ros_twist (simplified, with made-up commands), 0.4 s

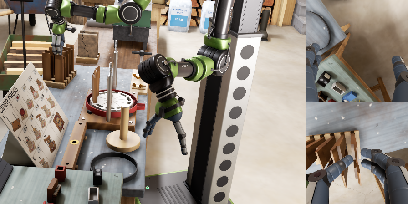R 545 -455 191, 4 7 -100, 50 87 8, 13, tips 0 -16 146, 12 15 147, -12 15 147. L 355 453 211, 0 0 -100, -50 86 0, 126, tips 0 75 145, 12 -74 147, -12 -74 147. Base. Camera 838 1478 905, -35 -83 -44, -93 35 8

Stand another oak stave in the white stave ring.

right_twist: {linear: {x: 0.003, y: 0.004, z: -0.036}, angular: {x: 0.00, y: 0.00, z: 0.00}}
right_gripper: {position: 0.014}
right_thumb: {thumb_x: 0.000, thumb_y: 0.000, thumb_z: 0.000}
right_index: {index_x: 0.000, index_y: 0.000, index_z: 0.000}
right_middle: {middle_x: 0.000, middle_y: 0.000, middle_z: 0.000}
left_twist: {linear: {x: 0.000, y: 0.000, z: 0.000}, angular: {x: 0.00, y: 0.00, z: 0.00}}
left_gripper: {position: 0.126}
left_thumb: {thumb_x: 0.000, thumb_y: 0.000, thumb_z: 0.000}
left_index: {index_x: 0.000, index_y: 0.000, index_z: 0.000}
left_middle: {middle_x: 0.000, middle_y: 0.000, middle_z: 0.000}
cmd_vel: {linear: {x: 0.000, y: 0.000}, angular: {z: 0.000}}
